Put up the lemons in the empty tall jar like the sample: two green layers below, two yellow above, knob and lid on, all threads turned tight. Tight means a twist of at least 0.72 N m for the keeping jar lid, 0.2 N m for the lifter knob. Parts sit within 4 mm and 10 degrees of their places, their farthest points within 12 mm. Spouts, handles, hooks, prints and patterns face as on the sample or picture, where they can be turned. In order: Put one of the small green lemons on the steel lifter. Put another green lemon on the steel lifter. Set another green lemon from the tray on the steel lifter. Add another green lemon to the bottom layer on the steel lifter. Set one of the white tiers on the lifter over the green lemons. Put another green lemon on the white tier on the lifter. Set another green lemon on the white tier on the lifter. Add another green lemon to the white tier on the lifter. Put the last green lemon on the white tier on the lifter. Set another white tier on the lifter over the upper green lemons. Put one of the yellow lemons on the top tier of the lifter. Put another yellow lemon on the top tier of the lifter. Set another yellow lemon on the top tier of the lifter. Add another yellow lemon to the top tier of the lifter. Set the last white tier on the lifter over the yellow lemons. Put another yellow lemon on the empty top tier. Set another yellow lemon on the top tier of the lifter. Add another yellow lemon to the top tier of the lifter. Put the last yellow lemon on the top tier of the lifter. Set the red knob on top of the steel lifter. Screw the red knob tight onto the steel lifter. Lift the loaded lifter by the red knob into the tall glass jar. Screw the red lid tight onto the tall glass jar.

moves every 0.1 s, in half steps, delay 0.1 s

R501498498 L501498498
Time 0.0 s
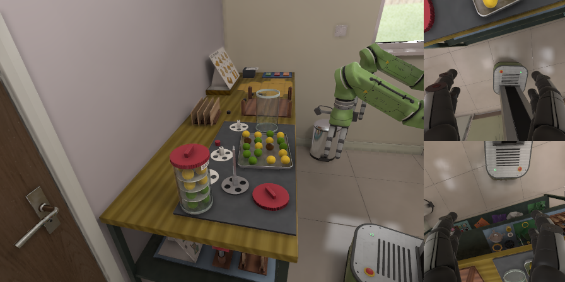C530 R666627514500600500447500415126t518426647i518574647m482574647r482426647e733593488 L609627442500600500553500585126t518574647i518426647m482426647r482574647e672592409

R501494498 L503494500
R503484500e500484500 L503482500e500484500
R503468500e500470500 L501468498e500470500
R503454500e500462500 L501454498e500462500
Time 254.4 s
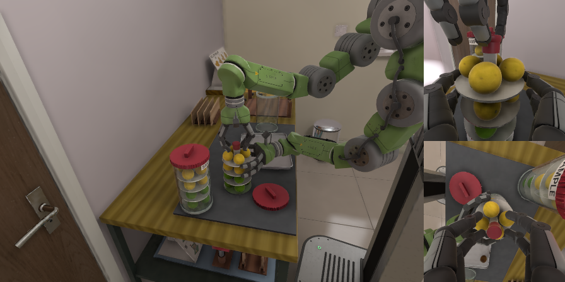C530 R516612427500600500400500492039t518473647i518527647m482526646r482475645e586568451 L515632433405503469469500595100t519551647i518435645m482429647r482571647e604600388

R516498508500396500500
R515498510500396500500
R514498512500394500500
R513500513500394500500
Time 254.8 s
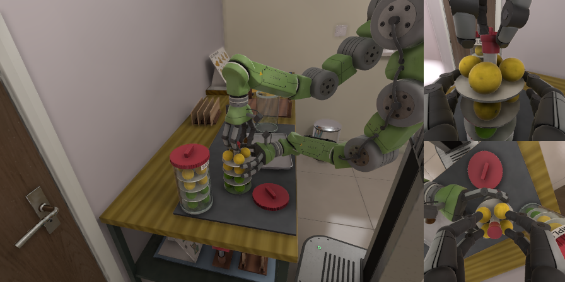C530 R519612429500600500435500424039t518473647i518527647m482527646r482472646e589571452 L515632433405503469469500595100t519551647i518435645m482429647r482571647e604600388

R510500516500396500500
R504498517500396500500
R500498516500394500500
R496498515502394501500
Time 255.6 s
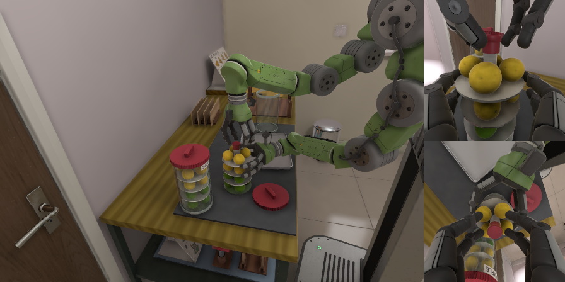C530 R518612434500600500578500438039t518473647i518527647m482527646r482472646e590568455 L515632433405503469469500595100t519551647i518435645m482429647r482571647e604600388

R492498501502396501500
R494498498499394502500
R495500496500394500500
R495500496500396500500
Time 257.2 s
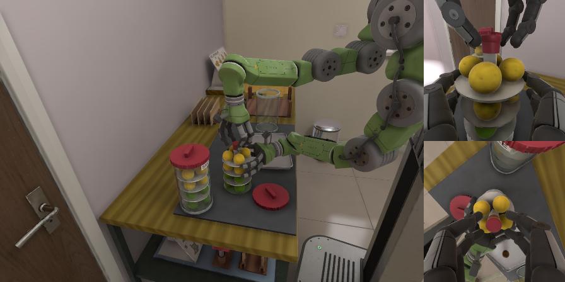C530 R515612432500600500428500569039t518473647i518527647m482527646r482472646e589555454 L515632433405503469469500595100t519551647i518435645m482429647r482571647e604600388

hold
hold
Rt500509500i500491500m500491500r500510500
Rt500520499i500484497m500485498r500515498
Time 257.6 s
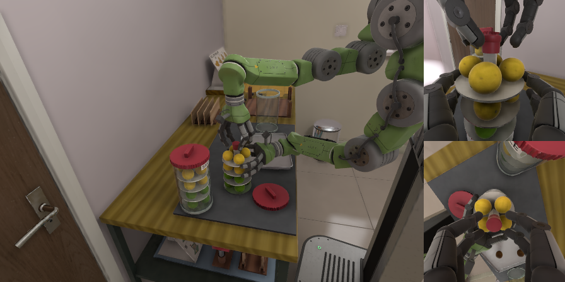C530 R516612432500600500422500563039t518473647i518527647m482527646r482472646e589555454 L515632433405503469469500595100t519551647i518435645m482429647r482571647e604600388

Rt500521498i500484497m500485497r500515497
Rt500516497i500484495m500485496r500515496
R502498501t500514496i500486496m500486496r500514496
Rt500518493i500486495m500487496r500513496
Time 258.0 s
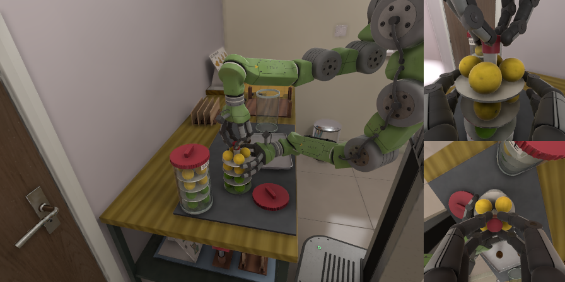C530 R516612431500600500423500563005t519491646i518512644m482510644r482490644e589555454 L515632433405503469469500595100t519551647i518435645m482429647r482571647e604600388

Rt500522490i500485494m500486495r500513495
Rt499522489i500484492m500486494r500514495
Rt499519490r500513495
Rt498515492m500488495
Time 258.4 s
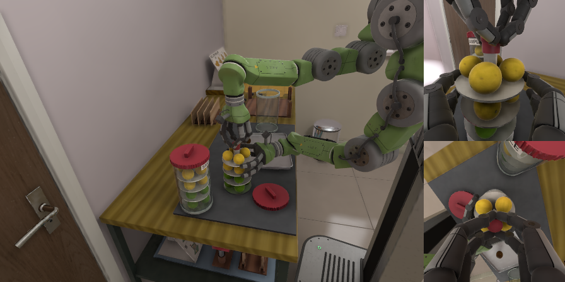C530 R516612431500600500423500563000t520498645i518510644m482507644r482493644e589555454 L515632433405503469469500595100t519551647i518435645m482429647r482571647e604600388

Rm501488495
hold
R500498503499502502500
R500500503499518502500
R503500503500540500500
R503500503500564500500
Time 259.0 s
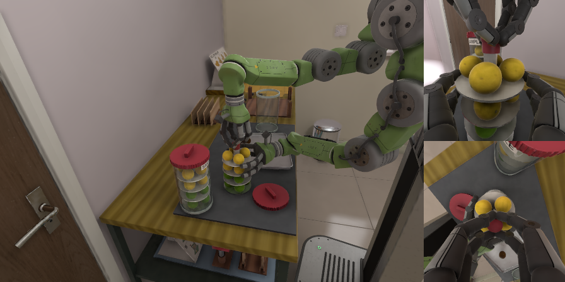C530 R516612431500600500429500571000t520497645i518510644m482507644r482493644e589555454 L515632433405503469469500595100t519551647i518435645m482429647r482571647e604600388

R500502503500584500500
R502504504500596500500
R502504504502598501500
R503504503502596501500
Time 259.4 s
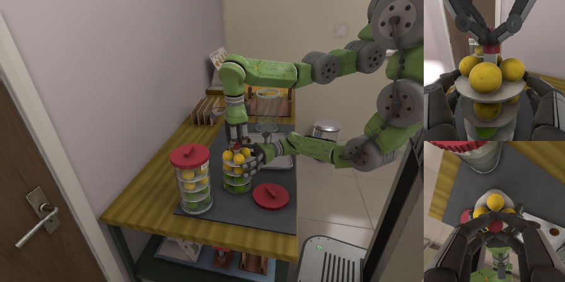C530 R516612431500600500484500599000t519497645i518510644m482507644r482494644e589558454 L515632433405503469469500595100t519551647i518435645m482429647r482571647e604600388

R503504503500590500500
R502504504500572500500
R503504503500550500500
R503502503502526501500
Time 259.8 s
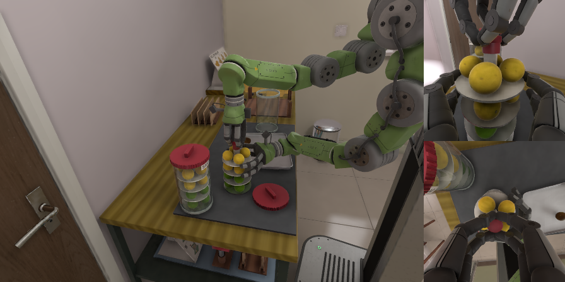C530 R515612431500600500542500591000t519497645i518510644m482508644r482494644e589560454 L515632433405503469469500595100t519551647i518435645m482429647r482571647e604600388

R503502503500510500500
hold
hold
R505504504502516501500
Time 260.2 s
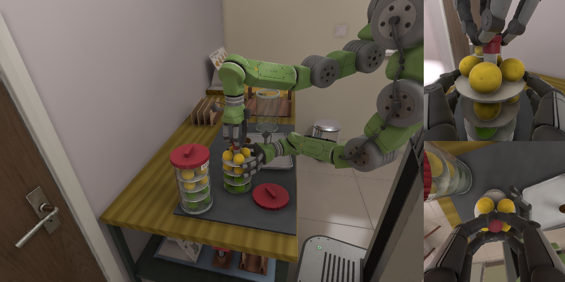C530 R515612431500600500549500587000t519497645i518510644m482508644r482494644e589561454 L515632433405503469469500595100t519551647i518435645m482429647r482571647e604600388

R505504504502536501500
R503504503500558500500
R503504503500574500500
R505502504500584500500
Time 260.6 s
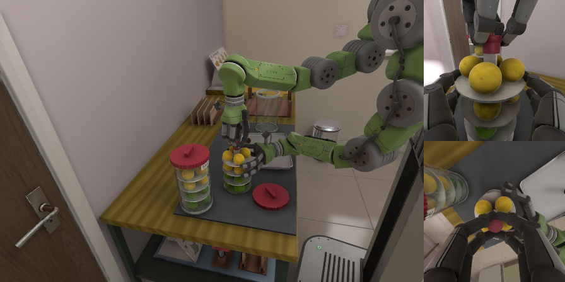C530 R515612431499600500574501568000t519497645i518510644m482508644r482494644e589562454 L515632433405503469469500595100t519551647i518435645m482429647r482571647e604600388

R505502504500588500500
R503504503500586500500
R504504501501580498500
R506502502501564498500m500486494
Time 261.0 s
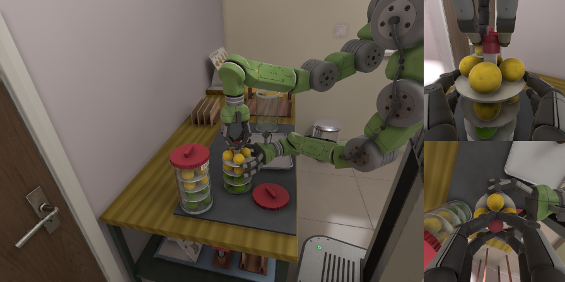C530 R515612431499600500599501511000t519497646i518509644m482509644r482495643e588564454 L515632433405503469469500595100t519551647i518435645m482429647r482571647e604600388

R506502502500544500500
R504504501500524500500r500509495
Rr500509496
Ri500485493m500485493r500508496
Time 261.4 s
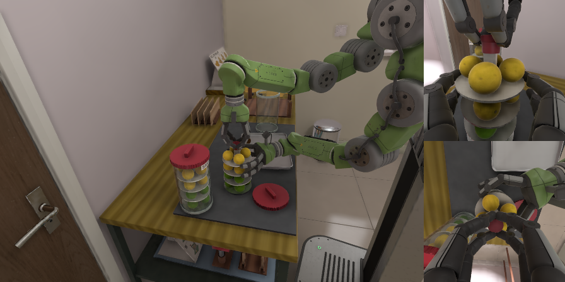C530 R515612432499600500599501485000t519497646i518509644m482509645r482496643e588565454 L515632433405503469469500595100t519551647i518435645m482429647r482571647e604600387

hold
R504502501500504500500
R504502501500520500500
R504504501500538500500
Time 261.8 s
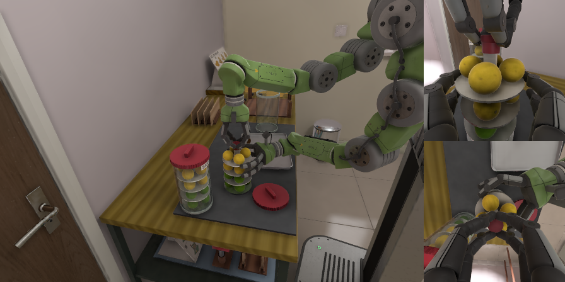C530 R515612432499600500598501482000t519497646i518509644m482509645r482496643e588565454 L515632433405503469469500595100t519551647i518435645m482429647r482571647e604600387

R504502501500562500500
R504502501501580498500
R504502501501588498500
R503502500500584500500
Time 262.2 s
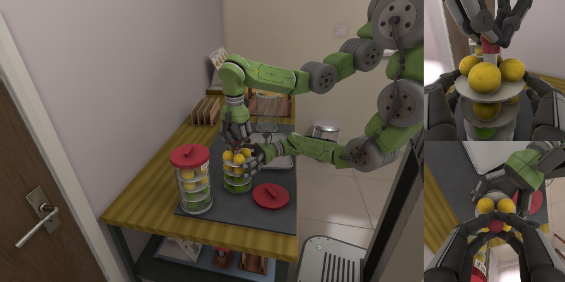C530 R515612432500600501579501439000t519496646i518508644m482510645r482498643e588566453 L515632433405503469469500595100t519551647i518435645m482429647r482571647e604600387

R503502500499570502500r500505498
R504502498499548502500i500489495r500502499
R503500500500526500500i499490495r501502499
Rr501501499
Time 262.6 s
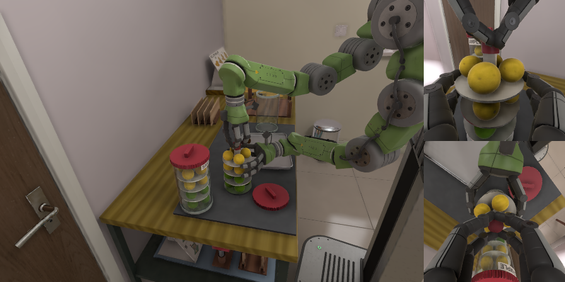C530 R516613432499600501546501411000t519495646i518506643m482511645r482500642e588567453 L515632433405503469469500595100t519551647i518435645m482429647r482571647e604600387

Ri499491496r501500500
Ri499492496r501500500
Rt499500498i500509501m500504502r500490505
Rt500490501i500511501r500482507
Rt500486500i500511500r500481507
Rt500482500i500512501m500504501
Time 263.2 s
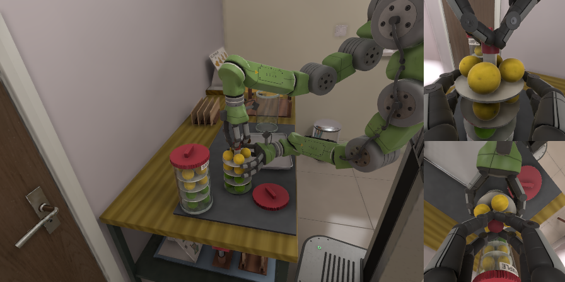C530 R515613432500600501544501410000t519493646i518507642m482513646r482499642e588567453 L515632433405503470470500595100t519551647i518435645m482429647r482571647e604600387

R503500500t500489500i500515503m500504501
Rt500501500i500518505m500501500
Rt500507501i500519506m500499500
hold
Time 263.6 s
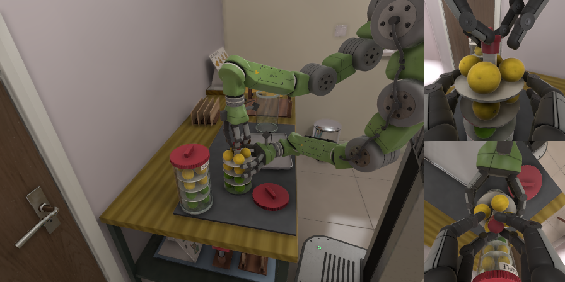C530 R515613432499600501545501411014t519478646i518508641m482517647r482499642e588567453 L515632433405503470470500595100t519551647i518435645m482429647r482571647e604600387

hold
hold
hold
R504480498i500503501r500493503 Lt500502500i500511502
R502458501500504500500i500501500r500499500 L504498501t500501500i500500501
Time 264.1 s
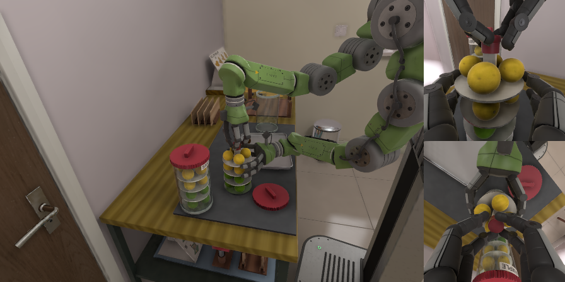C530 R515613432499600501545501411008t519484647i518508642m482515647r482499642e588567453 L515632433405503470470500595100t519551647i518435645m482429647r482571647e604600387

R494450516499510502500t500499500m500501500 L522498505i500498500m500499500r500501500
R489460532499514502500t500496500i500503500m500504500r500495499 L540494515t500500501i500497500m500498500r500502500
R485474550499516502500t500493500i500511503m500507500r500485502 L554494519t500500501i500497499m500497500r500503500
R483488564499518502500r500483503 L562494523t500501500
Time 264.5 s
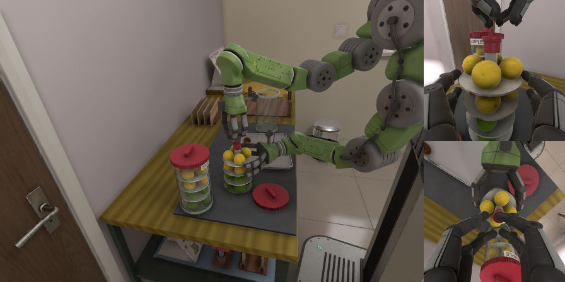C530 R514604435499600500539500408012t519483647i518511642m482516647r482496643e586564455 L519632434405503469469500595104t519554647i518434646m482428646r482572646e604600387

R486498567499520502500i500507503 L563492521t500512500i500495500
R491504568499520502500r500493502 L563492521t500514500i500497501
R496506567497518500500t500500499i500501501 L557492516t500513499
R499508567498518499500 L549490510503498500500m500502500r500498500
